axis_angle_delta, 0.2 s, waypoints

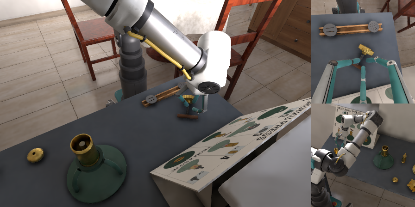R 460 61 53, -24 16 -96, 55 84 0, 22, tips 0 -17 199, 15 9 199, -15 9 199. Camera 792 -283 560, -59 32 -74, 47 88 2

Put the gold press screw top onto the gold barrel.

position: 0.0 -0.1 -0.2; rotation: 0.09 0.19 -0.98 0.9; gripper: 2.1; thumb: 0.0 0.0 0.0; index: 0.0 0.0 0.0; middle: 0.0 0.0 0.0
